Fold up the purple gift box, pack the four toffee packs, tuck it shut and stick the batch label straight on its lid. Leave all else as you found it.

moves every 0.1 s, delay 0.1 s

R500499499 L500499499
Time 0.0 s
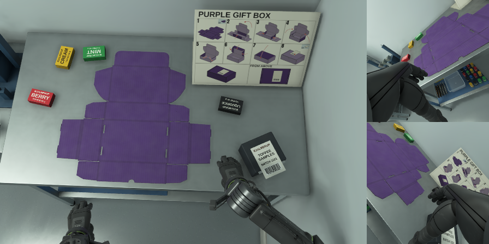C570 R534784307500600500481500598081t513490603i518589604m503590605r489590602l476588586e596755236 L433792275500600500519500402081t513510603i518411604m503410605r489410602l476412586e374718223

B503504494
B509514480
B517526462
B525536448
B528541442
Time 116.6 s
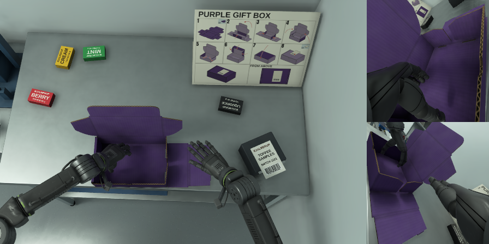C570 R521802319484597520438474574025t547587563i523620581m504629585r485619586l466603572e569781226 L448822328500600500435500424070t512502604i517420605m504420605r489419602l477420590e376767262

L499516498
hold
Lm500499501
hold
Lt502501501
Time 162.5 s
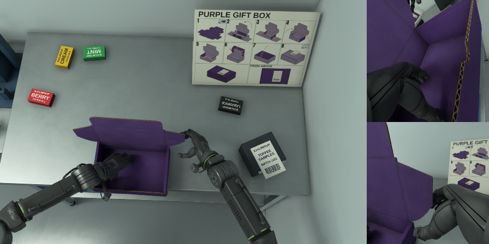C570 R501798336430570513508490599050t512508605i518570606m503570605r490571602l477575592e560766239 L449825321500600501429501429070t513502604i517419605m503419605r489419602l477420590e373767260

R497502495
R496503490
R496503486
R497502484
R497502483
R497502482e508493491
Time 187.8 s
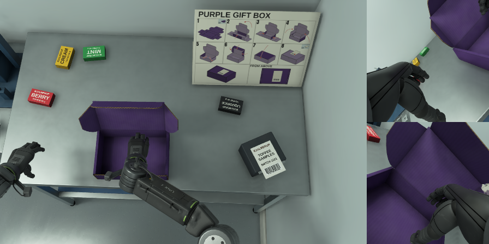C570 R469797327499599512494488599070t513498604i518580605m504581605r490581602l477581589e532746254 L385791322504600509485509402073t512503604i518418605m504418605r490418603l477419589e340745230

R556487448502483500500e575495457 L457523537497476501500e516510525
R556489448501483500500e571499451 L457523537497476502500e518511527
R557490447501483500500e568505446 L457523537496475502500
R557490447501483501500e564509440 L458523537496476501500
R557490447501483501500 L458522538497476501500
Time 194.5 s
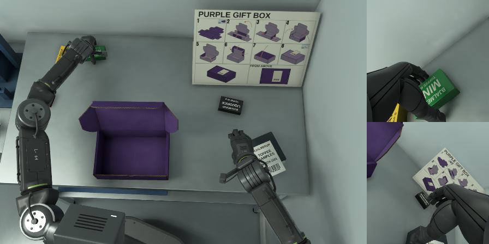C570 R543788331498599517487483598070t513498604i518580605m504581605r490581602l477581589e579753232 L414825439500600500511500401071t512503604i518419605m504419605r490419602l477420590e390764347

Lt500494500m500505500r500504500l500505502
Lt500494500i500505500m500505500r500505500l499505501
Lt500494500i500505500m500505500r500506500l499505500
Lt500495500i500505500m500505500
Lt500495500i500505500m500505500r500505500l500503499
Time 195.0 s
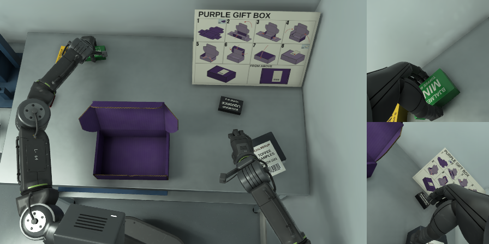C570 R543788331498599517487483598070t513498604i518580605m504581605r490581602l477581589e579753233 L414825439500600500511500401054t513493604i518427605m504427605r490426602l477430592e390764347

Lt500495500i500505500m500505500r499505500l500505500
Lt500495500i500505500m500505500r499505500l500506500
Lt500501500i500505500m500505500r500505500l500501500
Li499500500m500505500r500505500
Lt500491500i500503500m500501500r500504500l501501500
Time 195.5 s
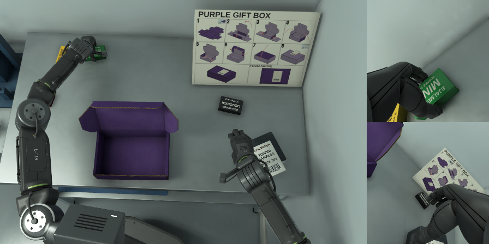C570 R543789331498599517487483598070t513498604i518580605m504581605r490581602l477581589e579753233 L414825439500600500511500401048t513493604i518432605m504433605r489433602l477433592e390764347

Lt501481498i500506499l500502500
Lt501474496i500511499m500502499
Lt501477496m500504499l500502500
Lt500477496i499513498m500507499r501503500
hold
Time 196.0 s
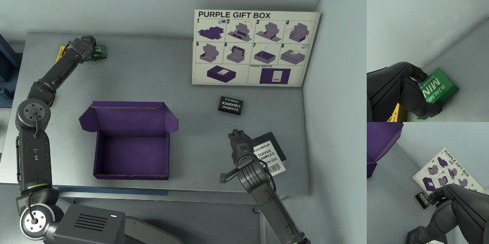C570 R543788331498599517487483598070t513498604i518580605m504581605r490581602l477581589e579753233 L414825439500600500511500401045t514490605i518432605m503432605r489433602l477434591e390764347

hold
L500482499m500506499r500504499l500502500
L500465499e499484498
L499450498e497476497
L499447498e499476497
L499460498e501483498
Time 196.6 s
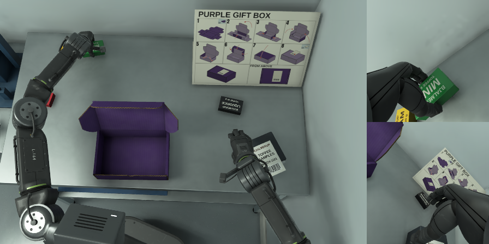C570 R543788331498599517487483598070t513498604i518580605m504581605r490581602l477581589e579753232 L414813439500600500511500401045t514490605i517433605m503433605r489434602l477435591e388758346

L500476498t498477496l501502500
hold
hold
hold
hold
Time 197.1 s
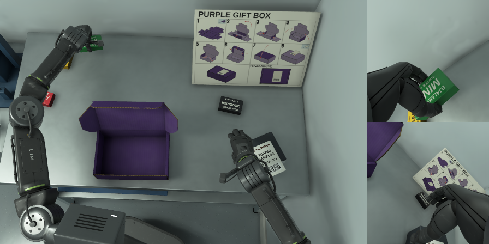C570 R543789331498599517487483598070t513498604i518580605m504581605r490581602l477581589e579753233 L414807439500600500511500401045t513490605i517433605m503433605r489434602l477435591e388756346

B499500500
B491504500
B478510500
B465516500
B459518500
B463517500
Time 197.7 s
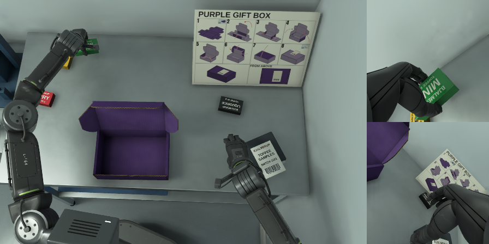C570 R535789323498599517487483598070t513498604i518580605m504581605r490581602l477581589e569753222 L406807431499600500511500401045t513490605i517433605m503433605r489434602l477435591e377755336

B475512500
hold
hold
L504501502t497477496i501512499
hold
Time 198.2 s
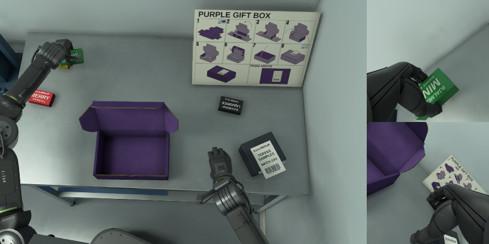C570 R528789317498599517487483598070t513498604i518580605m504581605r490581602l477581589e564753219 L399808425499600500511500401045t513490605i517433605m503433605r489434602l477435591e374756332

hold
hold
hold
hold
hold
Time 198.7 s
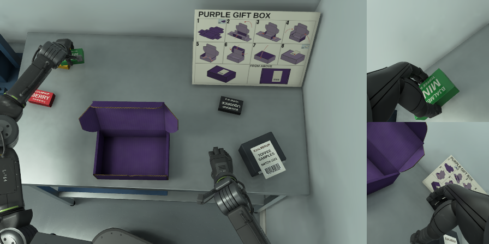C570 R527788317498599517487483598070t513498604i518580605m504581605r490581602l477581589e564753218 L399807425500600500511500401045t512491605i518433606m503433605r489434602l477435591e373756331

hold
Lt500476495r501503500l499502500
hold
hold
hold
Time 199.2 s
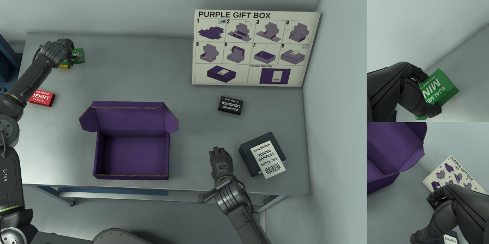C570 R527788317498599517487483598070t513498604i518580605m504581605r490581602l477581589e564753218 L399807425500600500511500401045t512490604i518433606m503433605r490433602l477434591e373756331

L501486481501507499500
L503473462502514497500
L505462446502519496500
L505458439502522495500
L506456437502523495500
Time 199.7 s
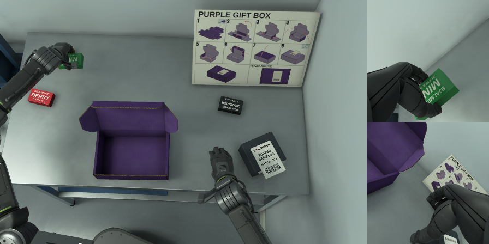C570 R527788316498599517487483598070t513498604i518580605m504581605r490581602l477581589e564753218 L400798412503600503495503400045t512490604i518433606m503433605r490433602l477434591e357750324

L507456438502524495500i499511498m501505499l501503500e450495466
L507456438502524495500e456498467
L507456438502524495500
L507457437502523495500
L506457437502523495500
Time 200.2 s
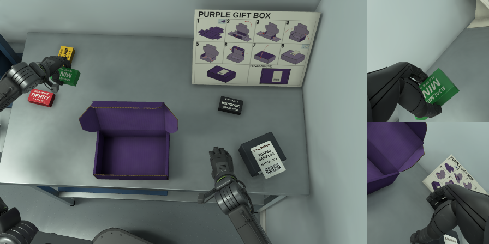C570 R527788317498599517487483598070t513498604i518580605m504581605r490581602l477581589e564753218 L403782389510599505465508407045t512490604i517433605m504433605r490433602l477434591e339750311

L506456438501524495500
L506456438501524495500
L506456438501524495500t501477496l500503501
L506457438502524495500
L506456438502524495500
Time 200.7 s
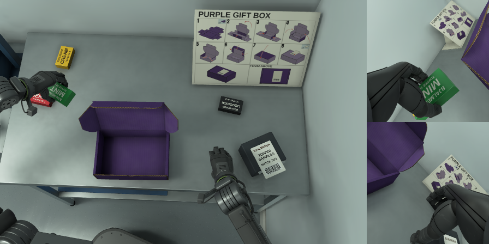C570 R527789317498599517487483598070t513498604i518580605m504581605r490581602l477581589e564753218 L406765366518598504439514422045t513490604i517433605m504433605r490434602l477435592e330754302

L507457438502524495500l500501500
L510460439502524496500
L515466441502525497500
L526480447502525498500e502491500
L537496455502525500500e507487506
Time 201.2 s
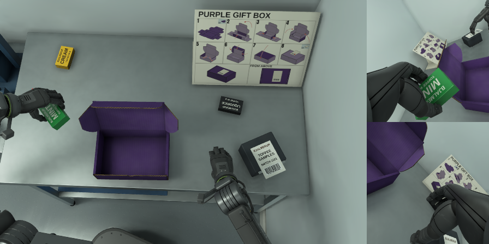C570 R527788317498599517487483598070t513498604i518580605m504581605r490581602l477581589e564753218 L411751343523597501418520446045t513490604i517433605m504433605r490434602l477435592e328753299

L547515468502522503500e514483513
L553530480501519505500e520481520
L556540489501516506500e526481525
L557545494501515506500e531480528
L558548495502514506500
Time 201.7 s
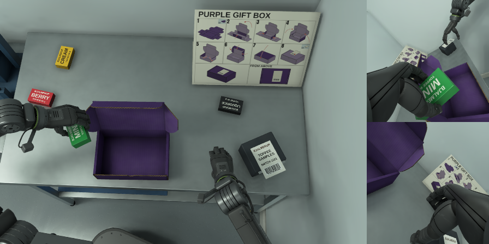C570 R527789317498599517487483598070t513498604i518580605m504581605r490581602l477581589e564753219 L431761336517599498406515469045t513490604i517433605m504433605r490434602l477435592e335746306

L558548496502514506500
L558548496503513506500
L558548497502513506500
L558548497502513506500
L557549497502513506500e562496531
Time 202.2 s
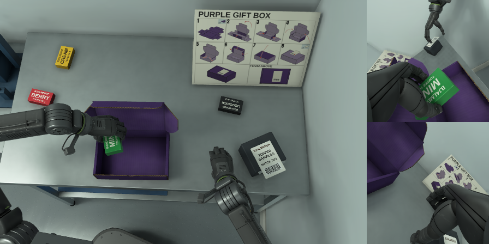C570 R527789317498599517487483598070t513498604i518580605m504581605r490581602l477581589e564753218 L453780335507600498401507486045t513490604i517433605m504433605r490434602l477435592e354741319

L557549496503513506500t499477496r500503500l501501500e564499528
L554547496503513505500e564503524
L540534496502510504500e548505517
L523520497e529505510
hold
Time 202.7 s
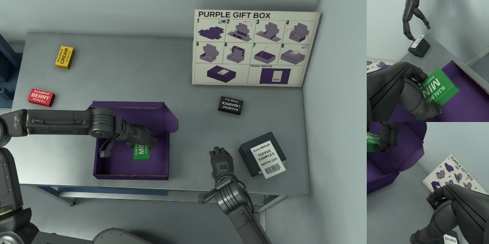C570 R528789317498599517487483598070t513498604i518580605m504581605r490581602l477581589e564753218 L471795334499600499400499502045t513490604i517433605m504433605r489434602l477434592e374741328

L502502499
hold
hold
hold
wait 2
L499500500
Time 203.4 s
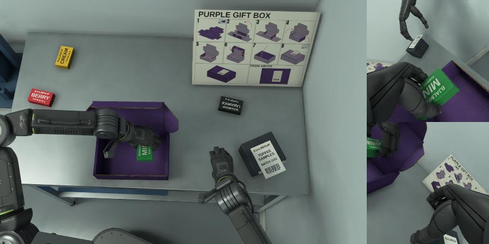C570 R527789316498599517487483598070t513498604i518580605m504581605r490581602l477581589e564753218 L472796334500600500400500502045t513490604i517433605m504433605r489434602l477434592e375742328

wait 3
L499499499
hold
hold
L498512499
L497525500500499500500
L497537500500498500500
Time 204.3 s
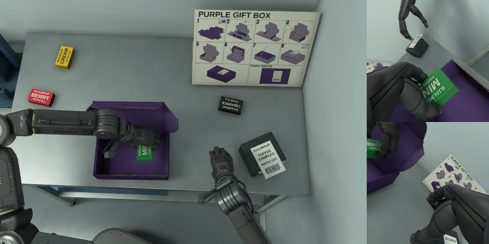C570 R527789316498599517487483598070t513498604i518580605m504581605r490581602l477581589e564753218 L472799334500600500400500502045t513490604i517433605m504433605r489434602l477434592e376743329

L497541500
L497542500i500511499r500504499l499501500e505515505
L498542499e506514505
L498539499
L499536499
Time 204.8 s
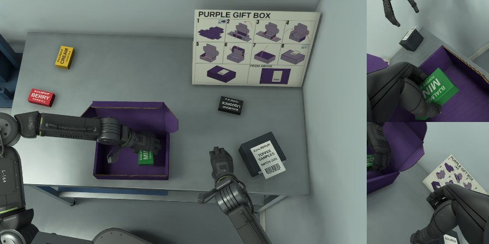C570 R527789316498599517487483598070t513498604i518580605m504581605r490581602l477581589e564753218 L471815335500600500400500501045t513490604i517433606m504433605r489434602l477434592e377749331

L499529499
L499522499
L499513499
hold
hold
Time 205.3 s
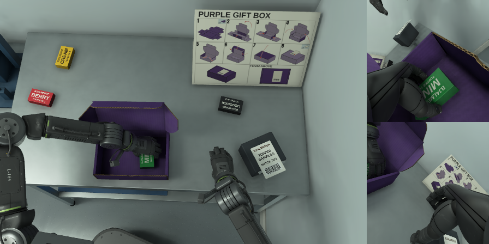C570 R527789317498599517487483598070t513498604i518580605m504581605r490581602l477581589e564753218 L471824335500600500400500500045t513490604i517433606m504433605r489434602l477434592e379753332

hold
Lt499482497i500509499m500504499r500502500l501501500
Lt499494500i500503500m500501500r500501500l500501500
Lt500501500i500499500m500499500r500499500l500499500
Lt500501500i500499500m500499500r500499500l500498500
Lt500501500i500498500m500498500r500498500
Lt500502500i500498500m500497500r500497500l500497500
Lt500505500i500494500m500494500r500493500l499493500
Lm500494500r500493500l500493500
Lt500503500
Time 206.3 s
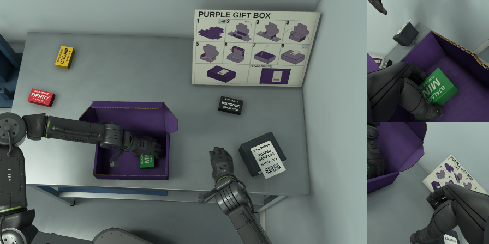C570 R527789317498599517487483598070t513498604i518580605m504581605r490581602l477581589e564753218 L471824335500600500400500500058t513496605i518426606m504426605r489427602l476426592e379753332

hold
Ll500498499
Lt500499500
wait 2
R493504517 L499481499t500506500i500493500m500494500r500493500l499492497
R487509535 L499462499e493483495
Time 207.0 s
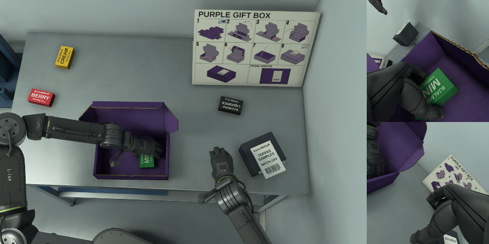C570 R527789317498599517487483598070t513498604i518580605m504581605r490581602l477581589e564753219 L471823335500600500400500500062t513498605i518424606m504423605r489423602l477424591e379752332

R482513550 L498446500500499499500l499494498e491478493
R481514553 L496440500l500498499e488475491
R485510540 L492438499500496499500
R490506523 L487436498499493498500
L479435497498489497500
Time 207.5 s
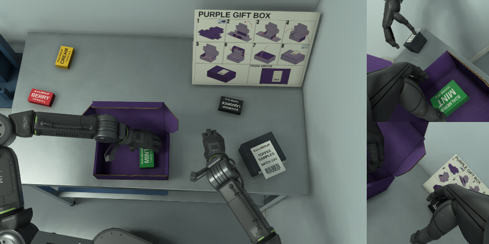C570 R522793334498599516487484598070t513498604i518580605m504581605r490581602l477581589e560749237 L469801335501600500400501497072t513503605i518418606m504419605r489418602l477418589e373743328

R498500502 L472435497498485496500e465479480
L466436498497482495500e460480476
L462438498497480495500e458482473
L460438498496479494500e457486471
L460438498496478494500
